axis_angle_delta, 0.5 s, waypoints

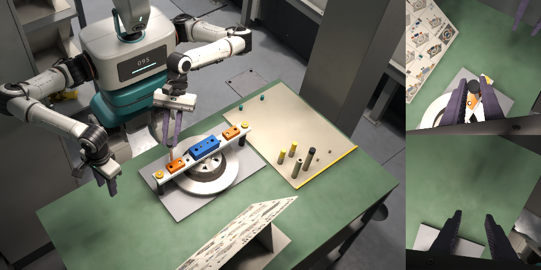R 484 -331 214, 0 0 -100, -96 -28 0, 45. L 489 -96 294, 38 -38 -84, -71 -71 1, 23. Base. Camera 1218 -507 1414, -49 37 -79, 56 83 3

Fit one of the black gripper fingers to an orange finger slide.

right position: 0.0 0.0 0.0
left position: 0.0 0.0 -2.8; rotation: 0.82 0.58 0.02 1.2; gripper: 0.0
base: 0.0 0.0 0.0
